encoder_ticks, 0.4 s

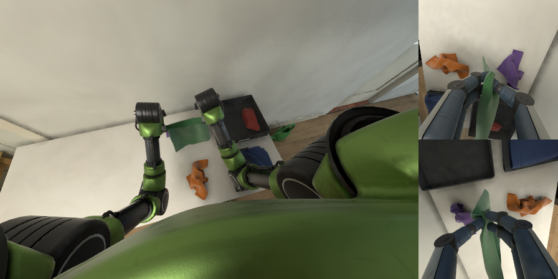R joints -19 9 124 -15 -96 -163, 505 -106 332, 0 0 -100, -100 8 0, 2, tips 0 -15 144, 12 4 145, -12 4 146. L joints -18 9 125 -15 -96 -164, 505 115 333, 0 0 -100, 100 9 0, 0, tips 0 6 145, 12 -3 147, -12 -3 147. Torso joints 771. Base. Camera 94 -16 955, 42 -12 -90, -26 -97 0
1834,2154,3461,1879,959,195,2,0,-15,144,12,4,145,-12,4,146,1847,2151,3467,1882,957,183,0,0,6,145,12,-3,147,-12,-3,147,771,0,0,2048

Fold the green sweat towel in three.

1835,2153,3459,1879,961,195,0,0,6,135,12,-9,138,-12,-14,137,1848,2150,3466,1883,959,183,0,0,-17,132,12,16,137,-12,17,137,771,0,0,2048
